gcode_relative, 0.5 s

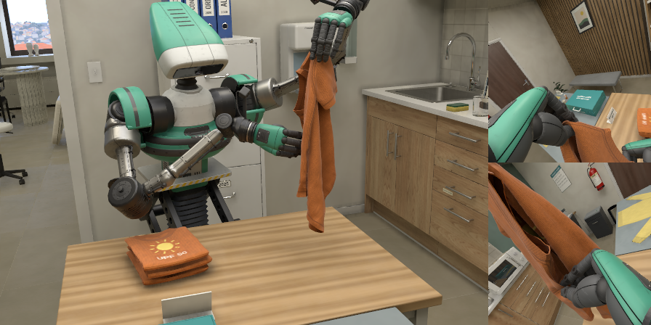R 497 140 309, 20 94 -26, 98 -21 0, 0, tips 15 39 125, 22 50 126, 4 45 124, -13 47 122, -27 49 109. L 559 127 534, 1 -42 -91, -52 78 -36, 0, tips 13 -39 125, 21 -50 125, 3 -48 125, -12 -47 122, -28 -49 110. Base. Camera 1564 -676 641, -83 48 -28, 51 86 -4

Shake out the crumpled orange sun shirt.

T1 G91 G1 X0.5 Y-3.2 Z1.5 A-0.5 B0.0 C0.0 S0.0
T2 G91 G1 X-0.6 Y2.0 Z-0.6 A0.0 B0.0 C0.5 S0.0
